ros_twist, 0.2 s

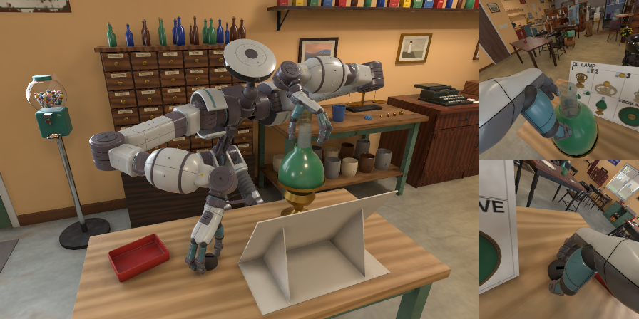R 675 -486 22, 0 0 -100, 41 -91 0, 60, tips 21 17 153, 30 99 155, 6 95 155. L 617 -56 323, 21 -30 -93, -86 -51 -3, 81, tips 22 -7 153, 30 -109 155, 5 -109 154. Camera 1325 -767 676, -78 48 -41, 52 85 -1

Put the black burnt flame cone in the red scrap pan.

right_twist: {linear: {x: 0.000, y: 0.000, z: 0.000}, angular: {x: 0.00, y: 0.00, z: 0.00}}
right_gripper: {position: 0.052}
right_thumb: {thumb_x: 0.000, thumb_y: 0.012, thumb_z: 0.000}
right_index: {index_x: 0.000, index_y: -0.014, index_z: 0.000}
right_middle: {middle_x: 0.000, middle_y: -0.016, middle_z: 0.000}
left_twist: {linear: {x: -0.056, y: 0.146, z: 0.093}, angular: {x: 0.00, y: 0.00, z: 0.00}}
left_gripper: {position: 0.096}
left_thumb: {thumb_x: 0.000, thumb_y: 0.024, thumb_z: 0.000}
left_index: {index_x: 0.000, index_y: -0.026, index_z: 0.000}
left_middle: {middle_x: -0.004, middle_y: -0.025, middle_z: 0.000}
